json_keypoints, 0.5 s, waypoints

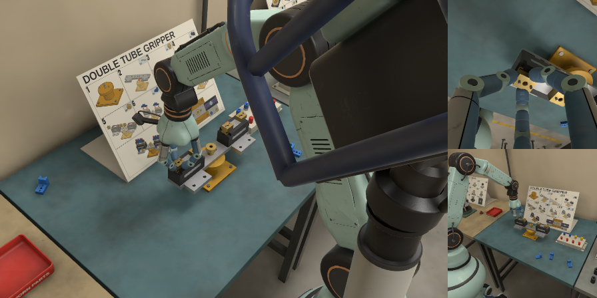R 454 -78 133, -1 0 -100, -5 -100 0, 18, tips 0 -15 146, 16 9 146, -15 9 146. Base. Camera -33 484 889, 39 -61 -69, -79 -60 8
{"arm": {"points": [455.0, -77.9, 252.7, 455.3, -58.9, 132.7, 453.5, -96.9, 132.7], "thumb": [0.0, -15.4, 145.9], "index": [16.0, 9.1, 145.9], "middle": [-14.9, 8.6, 146.3]}, "base": [0.0, 0.0, 0.000]}

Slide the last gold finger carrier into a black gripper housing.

{"arm": {"points": [454.9, -79.9, 255.1, 455.6, -58.3, 135.1, 453.6, -101.8, 135.2], "thumb": [0.0, -19.5, 146.3], "index": [19.4, 10.3, 146.1], "middle": [-18.3, 9.8, 146.4]}, "base": [-0.1, -0.1, 0.000]}
